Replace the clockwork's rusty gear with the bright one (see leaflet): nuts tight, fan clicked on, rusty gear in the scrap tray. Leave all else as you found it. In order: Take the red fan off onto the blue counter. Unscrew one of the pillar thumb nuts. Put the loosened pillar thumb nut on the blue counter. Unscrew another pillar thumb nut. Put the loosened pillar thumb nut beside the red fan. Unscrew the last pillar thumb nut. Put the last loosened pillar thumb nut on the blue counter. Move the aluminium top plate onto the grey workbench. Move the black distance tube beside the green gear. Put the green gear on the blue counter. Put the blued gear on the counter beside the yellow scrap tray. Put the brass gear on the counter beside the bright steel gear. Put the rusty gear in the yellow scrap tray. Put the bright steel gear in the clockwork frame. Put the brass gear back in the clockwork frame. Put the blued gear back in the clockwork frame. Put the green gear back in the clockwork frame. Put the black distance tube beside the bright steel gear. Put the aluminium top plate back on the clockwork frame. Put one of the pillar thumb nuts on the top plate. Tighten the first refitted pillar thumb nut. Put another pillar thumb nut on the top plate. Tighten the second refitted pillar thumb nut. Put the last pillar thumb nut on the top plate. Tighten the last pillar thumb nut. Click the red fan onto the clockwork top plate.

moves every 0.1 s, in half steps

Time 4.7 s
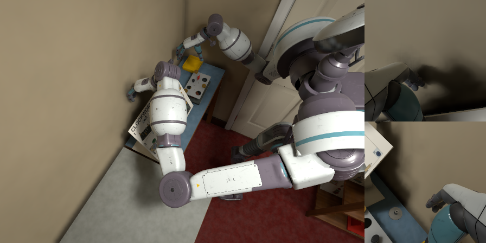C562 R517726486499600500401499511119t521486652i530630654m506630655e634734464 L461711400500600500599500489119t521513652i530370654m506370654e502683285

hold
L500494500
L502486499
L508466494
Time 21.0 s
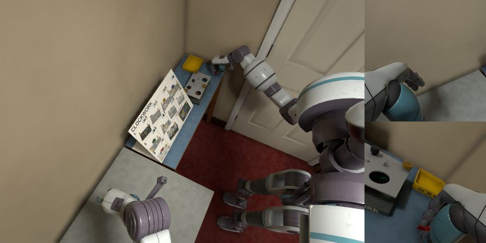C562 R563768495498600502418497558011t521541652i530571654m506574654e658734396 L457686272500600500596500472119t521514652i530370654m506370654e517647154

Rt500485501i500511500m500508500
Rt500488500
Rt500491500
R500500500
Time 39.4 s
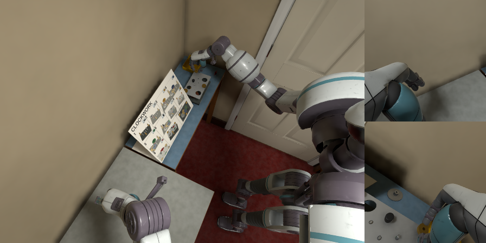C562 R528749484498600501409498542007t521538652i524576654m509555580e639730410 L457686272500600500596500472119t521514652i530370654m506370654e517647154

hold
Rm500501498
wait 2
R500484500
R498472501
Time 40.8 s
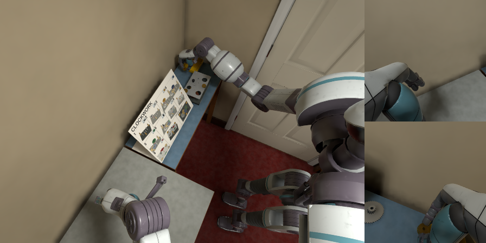C562 R509759496499600500420499560008t521538652i524576654m509556578e619729412 L457686272500600500596500472119t521514652i530370654m506370654e517647154

R494560506
R498538501
R499518498
hold
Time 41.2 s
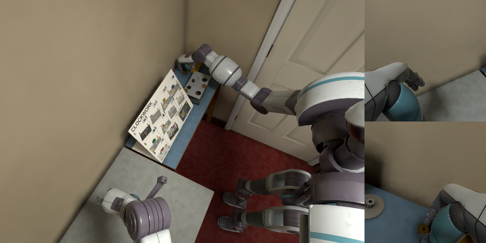C562 R508768497498600501421497561008t521538652i524576654m509556578e618730410 L457686272500600500596500472119t521514652i530370654m506370654e517647154

hold
hold
Rt502507499i501493498
Rt501502499i501498499
Rt500499500i500501500
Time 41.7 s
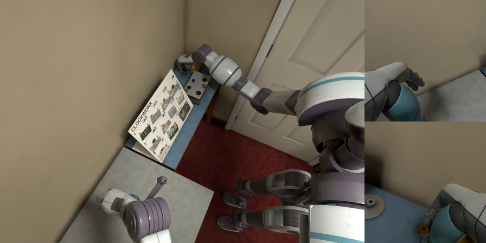C562 R508768496498600502421497561008t521538652i524577654m509556578e618730410 L457686272500600500596500472119t521514652i530370654m506370654e517647154

hold
R502500499t500499500
R502484499t500498500i500501500e496500497
R504460498t500498500
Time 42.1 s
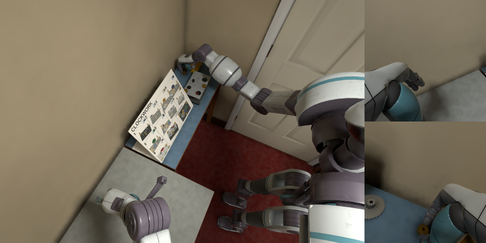C562 R508765496497600502421497561011t520536652i524578655m509556578e618730409 L457686272500600500596500472119t521514652i530370654m506370654e517647154

R510430488
R522418473i499502500m500499506
R535422454t501500501i499503500m500499507
R545434440t501499501
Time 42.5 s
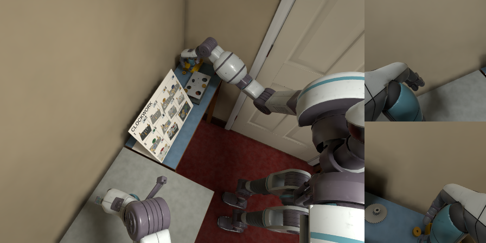C562 R514749489497600503421496561012t521535653i523581655m509555584e623730410 L457686272500600500596500472119t521514652i530370654m506370654e517647154

R556456427m500497506
R560470421499498498500m500498505
R562486417m500499504
R562494417496498497500m500500503e560524450
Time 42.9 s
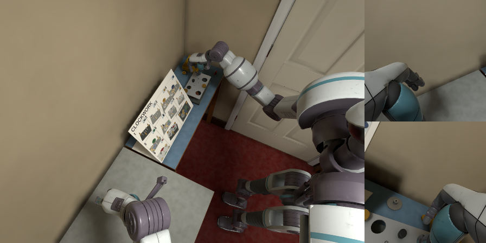C562 R525743475497600503421496561013t521534653i523582655m509552589e636735402 L457686272500600500596500472119t521514652i530370654m506370654e517647154

R562504417m500501502e559524444
R560506421m500501502
R551510434
R537510451497498499500m500501502
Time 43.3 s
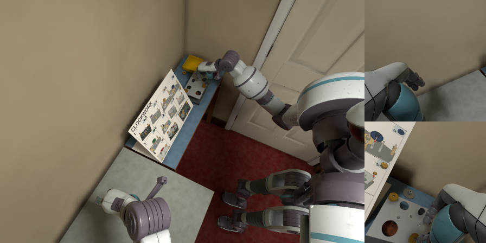C562 R538744457497600502420497560013t521534653i523582655m509553592e648739390 L457686272500600500596500472119t521514652i530370654m506370654e517647154

R520508474
hold
hold
hold
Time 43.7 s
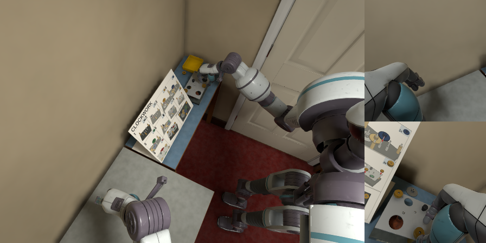C562 R540745455498600501420497560013t521534653i523582655m509554593e651740388 L457686272500600500596500472119t521514652i530370654m506370654e517647154

hold
hold
R500512500
R501522502
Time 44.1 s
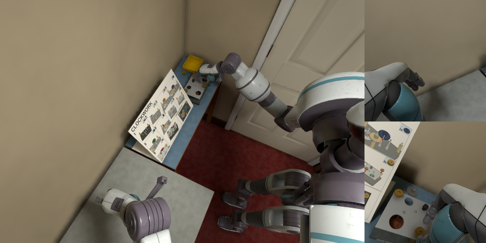C562 R540747455498600501420498560013t521534653i523582655m509554593e651740388 L457686272500600500596500472119t521514652i530370654m506370654e517647154

R503524501
R500514500
R500508500
R500502500502500499500
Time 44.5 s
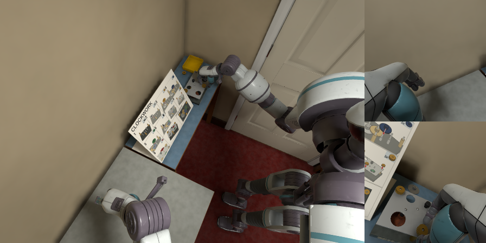C562 R540750455498600501420498560013t521534653i523582655m509554593e652740386 L457686272500600500596500472119t521514652i530370654m506370654e517647154

hold
R500500500
R500500496
R503498476495500496500
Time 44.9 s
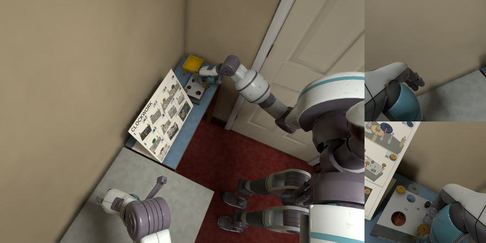C562 R540750454499600501420498560013t521534653i523582655m509554593e652740386 L457686272500600500596500472119t521514652i530370654m506370654e517647154

R508498455494500492500
R518498457
R530500471498500496500
R538500495i500494499
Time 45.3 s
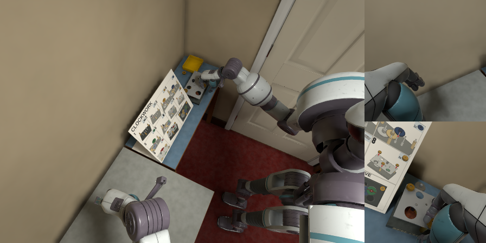C562 R544749446502600499420502560015t521534653i523585655m509554593e655741383 L457686272500600500596500472119t521514652i530370654m506370654e517647154

R540500520i500494499
R532502542
R513502550
R488502541i499503501
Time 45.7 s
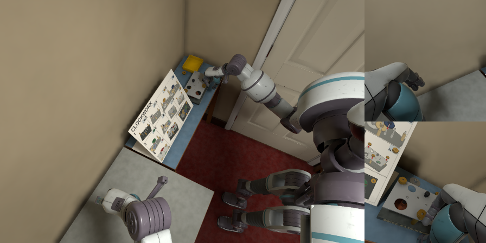C562 R549749454502600499420503560012t521534653i523578654m509554593e659739385 L458686272500600500596500472119t521514652i530370654m506370654e517647154

R470500525i499504501
R462498502
R465500480i499503500
R475500461i500501500
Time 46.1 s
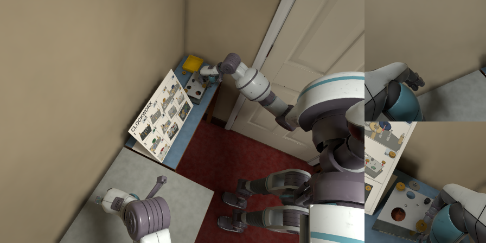C562 R542749455502600499420503560015t521534653i522584655m509554593e653739389 L457686272500600500596500472119t521514652i530370654m506370654e517647154

R491500453
R511500458i501495499
R528502472i501493499e523506472
R539500497i500493499
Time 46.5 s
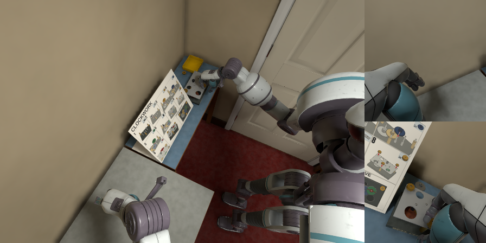C562 R544749446502600499420502560014t521534653i524584655m509554593e655741384 L457686271500600500596500472119t521514652i530370654m506370654e517647154

R540500520i500493499
R531500540
R512502548i499502500
R489502540
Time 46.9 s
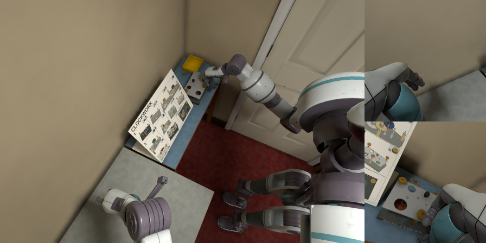C562 R549749454502600499420503560011t521534653i524577654m509554593e658739385 L458686272500600500596500472119t521514652i530370654m506370654e517647154

R472502524i498505501
R465500498i499503501
R467500481i499505501
R474500485503500505500
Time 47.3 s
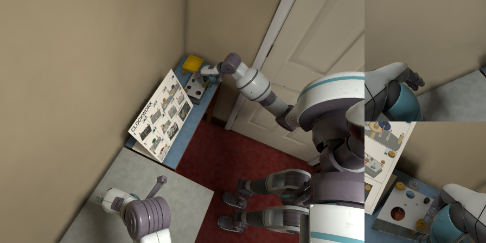C562 R542749454502600499420502560015t521534653i522585655m509554593e653739388 L457686272500600500596500472119t521514652i530370654m506370654e517647154

R481502499506500508500
R491500505506500506500i500498499
Ri500498500
Ri500499500
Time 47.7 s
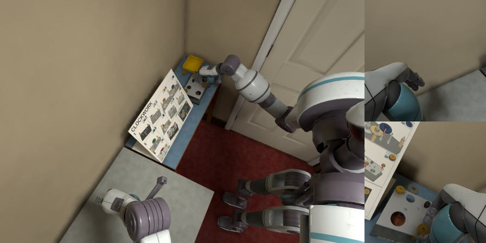C562 R540749455499600502420498560014t521534653i523582655m509554593e652740387 L457686272500600500596500472119t521514652i530370654m506370654e517647154

hold
hold
hold
R502500474496500497500
R506500452494500492500
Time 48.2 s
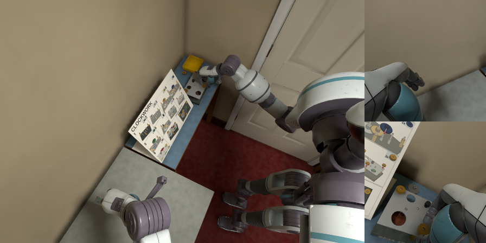C562 R540749454499600501420498560013t521534653i523582655m509554593e653740386 L457686272500600500596500472119t521514652i530370654m506370654e517647154

R517500455
R531500472i501495499
R539500497
R540500520i500494499
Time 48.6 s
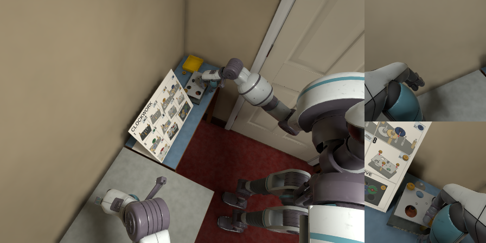C562 R545749446502600499420502560014t521534653i524582655m509554593e657741383 L457686271500600500596500472119t521514652i530370654m506370654e517647154

R529502541
R510502549
R489502542i498503501
R471502527i498506501
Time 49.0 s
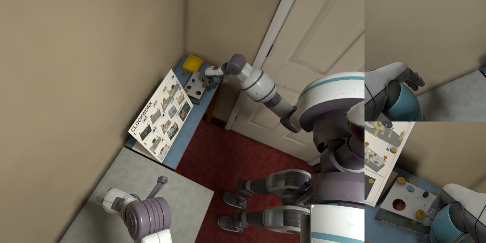C562 R548749455502600499420502560012t521534653i523578654m509554593e658739387 L458686272500600500596500472119t521514652i530370654m506370654e517647154

R462500502i499504500
R464500479
R475500461i499502500
R491500453i500498500
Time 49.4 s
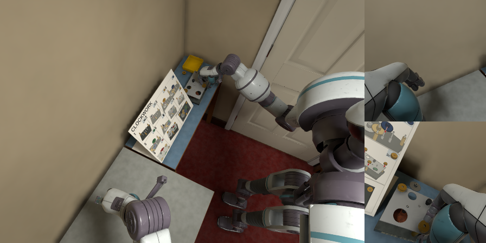C562 R541749452502600499420502560016t521534653i522587655m509554593e653740388 L457686272500600500596500472119t521514652i530370654m506370654e517647154

R511500458i500495500
R528500472i501493499e523506474
R538500498i501492499
R540500520i500493499
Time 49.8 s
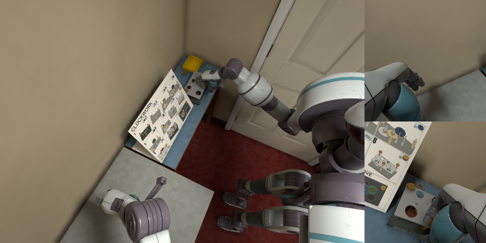C562 R544749446502600499420502560015t521534653i523584655m509554593e657741383 L457686271500600500596500472119t521514652i530370654m506370654e517647154

R531500540i499496499
R512502548
R490504541i499504501
R474502528i498506501
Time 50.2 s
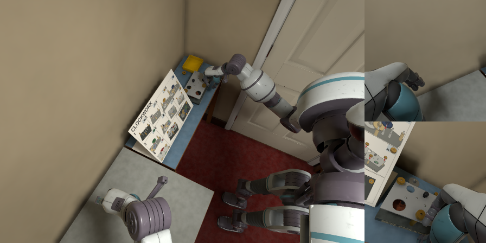C562 R548749454502600499420502560011t521534653i524576654m509554593e658739387 L458686272500600500596500472119t521514652i530370654m506370654e517647154

R464500501i499506501
R465500480i499506501
R472500460i499503501
R488500452
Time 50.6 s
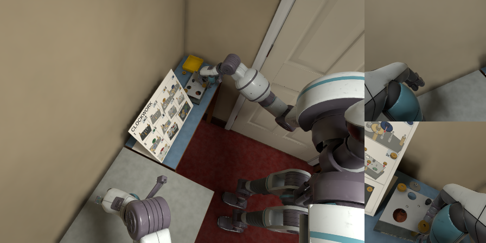C562 R541749452502600499420502560016t521534653i522587656m509554593e653740388 L457686272500600500596500472119t521514652i530370654m506370654e517647154

R511500458i500496499
R529500473i500494499
R539500497i500494499
R540500520i500494499
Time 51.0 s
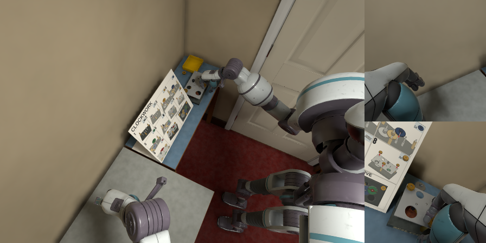C562 R544749446501600499420502559015t521534653i524586656m509554593e657741384 L457686271500600500596500472119t521514652i530370654m506370654e517647154

R533502541499502498500i499493498
R517500554
R492502545i498505501
R473504526i498506501
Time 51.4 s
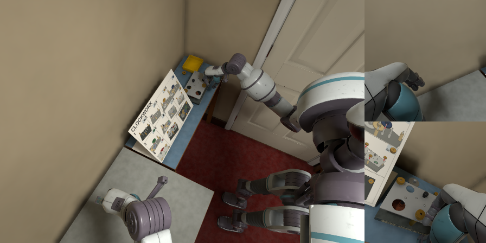C562 R548749455502600498420503560011t521534653i523578654m509554593e658739388 L458685272500600500596500472119t521514652i530370654m506370654e517647154

R463500499i499504501
R464498479i499503501
R475498461
R491500453e498512474
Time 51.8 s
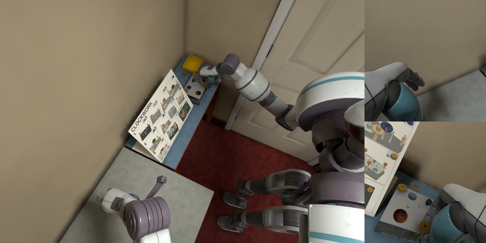C562 R541749452502600498420503560015t521534653i522586656m509554593e653740389 L457686272500600500596500472119t521514652i530370654m506370654e517647154

R512500459i500495499e514508470
R529500473i501493498e527504474
R539500497i501493498
R542500519i500494498
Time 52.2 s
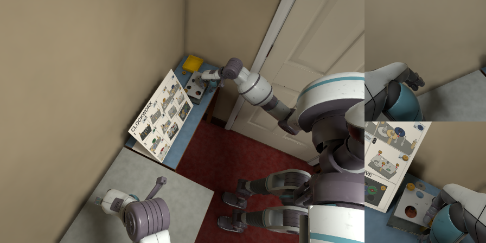C562 R543749446502600499420502560014t521534653i523584655m509554593e657741384 L457686271500600500596500472119t521514652i530370654m506370654e517647154

R532500539i499497499
R515502549i498502501
R490502541i498504502
R473502526i498505502
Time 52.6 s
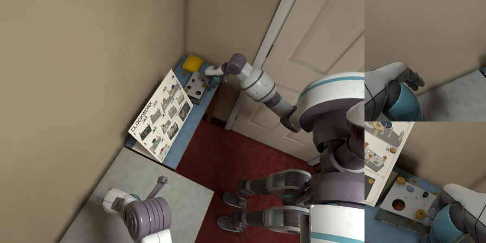C562 R548749455502600498420503560012t521534653i523579654m509554593e658739387 L458686272500600500596500472119t521514652i530370654m506370654e517647154

R463500499i499503501
R466498479
R476498463
R492500455i500497499
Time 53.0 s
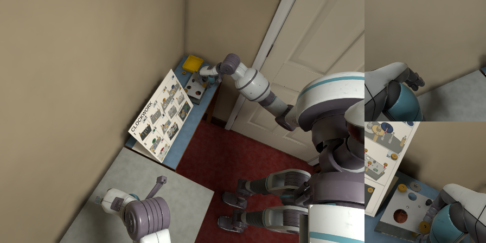C562 R541749453502600498420503560015t521534653i522585656m509554593e652740388 L457686272500600500596500472119t521514652i530370654m506370654e517647154

R513500461i500496498
R531500472i501494498
R539500497
R538500520
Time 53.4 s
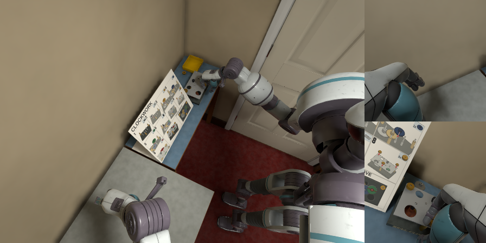C562 R545749446502600499420502560012t521534653i524579654m509554593e657740384 L457686272500600500596500472119t521514652i530370654m506370654e517647154

R527502538
R511502546i499504501
R489502540i498506502
R473502526i498506502
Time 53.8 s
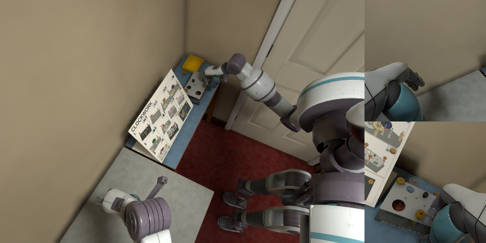C562 R548749455502600498420503560013t521534653i523580654m509554593e658738388 L458686272500600500596500472119t521514652i530370654m506370654e517647154

R468500499i499502501
R470498482
R476498488505500504500i500499499
R482500500506500508500i501496499
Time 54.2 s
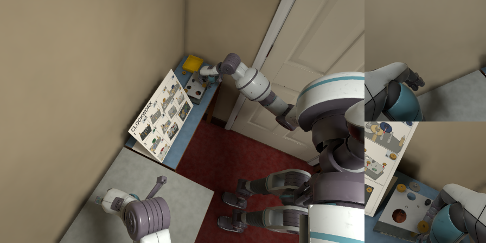C562 R541749454501600499420501560014t521534653i523584655m509554593e653739389 L457686272500600500596500472119t521514652i530370654m506370654e517647154

R492502506506500506500i500497499
R497504504i500499500
R500506500501500502500
hold
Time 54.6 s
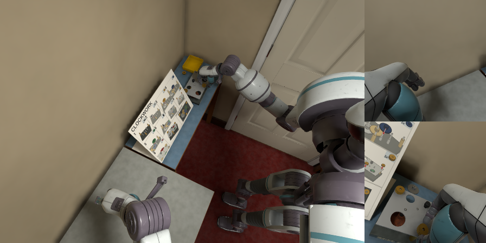C562 R540749455498600502420498560013t521534653i523582655m509554593e654740388 L457686272500600500596500472119t521514652i530370654m506370654e517647154

hold
hold
hold
R503498476495500496500
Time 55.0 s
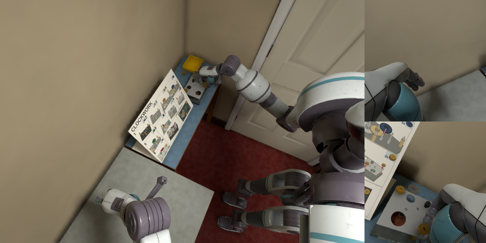C562 R540750454498600502420498560013t521534653i523582655m509554593e654740387 L457686272500600500596500472119t521514652i530370654m506370654e517647154

R509496452494500492500e496506488
R517496455496500493500
R529500473
R537500501i500497499
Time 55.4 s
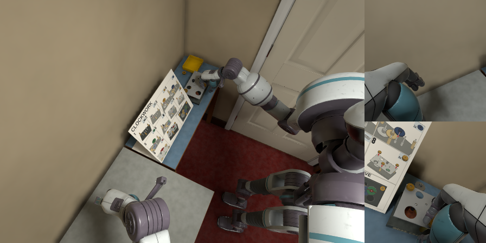C562 R544749446502600499420502560013t521534653i524582655m509554593e656741384 L457686271500600500596500472119t521514652i530370654m506370654e517647154

R536500521
R526500540
R509502547
R488502541i498506502
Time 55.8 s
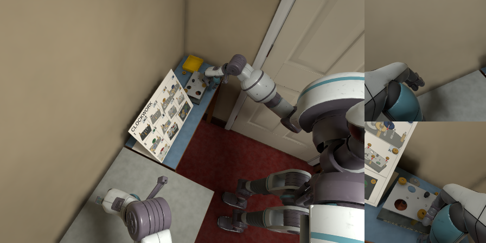C562 R549749453502600499420502560011t521534653i523578654m509554593e659739386 L458686272500600500596500472119t521514652i530370654m506370654e517647154

R470502525i498507502
R464500501i499505501
R465500480
R477498465
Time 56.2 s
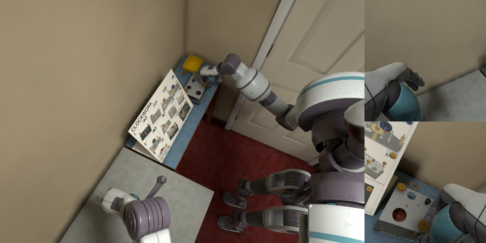C562 R541749453502600499420502560016t521534653i522587656m509554593e653739389 L457686272500600500596500472119t521514652i530370654m506370654e517647154

R493498456i500497500
R512500464i500495499
R528502476i500494499
R537500501i500495499
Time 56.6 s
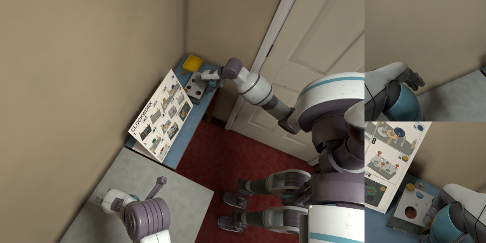C562 R544749446502600499420502560013t521534653i523582655m509554593e656740385 L457686271500600500596500472119t521514652i530370654m506370654e517647154

R536500521
R526500540
R509502547i499504501
R489502540i499506501
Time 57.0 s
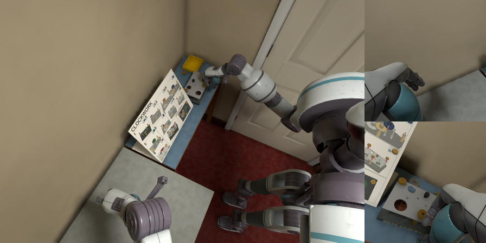C562 R549749453502600499420502560011t521534653i523577654m509554593e660739387 L458686272500600500596500472119t521514652i530370654m506370654e517647154

R472502524i498507501
R464500501500500500500i499505500
R465500480i499503500
R476498463
